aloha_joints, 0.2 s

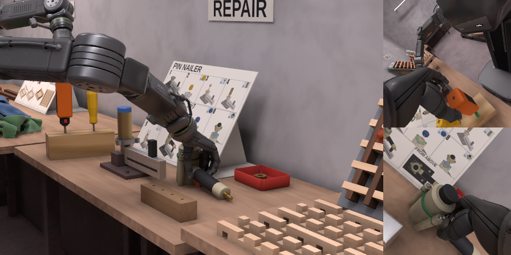R joints 95 65 -118 103 54 -37 59, 557 -309 40, 3 7 -100, 100 3 3, 27, tips 12 18 105, 18 58 106, 3 59 106, -11 57 102, -23 57 92. L joints 107 61 -92 110 132 -78 -55, 410 176 254, 0 0 -100, 24 97 0, 63, tips 12 -2 105, 18 -77 106, 4 -77 105, -11 -77 102, -23 -76 91. Torso joints 647. Base. Camera -239 -1509 422, 53 82 -19, 84 -54 0
[1.874, 1.069, -1.607, 1.917, 2.312, -1.361, -0.966, 0.78, 0.012, -0.002, 0.105, 0.018, -0.077, 0.106, 0.004, -0.077, 0.105, -0.011, -0.077, 0.102, -0.023, -0.076, 0.091, 1.665, 1.137, -2.058, 1.794, 0.944, -0.640, 1.026, 0.34, 0.012, 0.018, 0.105, 0.018, 0.058, 0.106, 0.003, 0.059, 0.106, -0.011, 0.057, 0.102, -0.023, 0.057, 0.092, 0.647, 0.000, 0.000, 0.000]

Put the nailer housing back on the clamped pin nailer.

[1.874, 1.069, -1.607, 1.917, 2.312, -1.361, -0.966, 0.78, 0.012, -0.002, 0.105, 0.018, -0.077, 0.106, 0.004, -0.077, 0.105, -0.011, -0.078, 0.102, -0.023, -0.078, 0.091, 1.664, 1.137, -2.059, 1.794, 0.944, -0.640, 1.027, 0.12, 0.016, 0.050, 0.091, 0.017, 0.040, 0.099, 0.003, 0.049, 0.102, -0.011, 0.053, 0.101, -0.023, 0.054, 0.092, 0.647, 0.000, 0.000, 0.000]
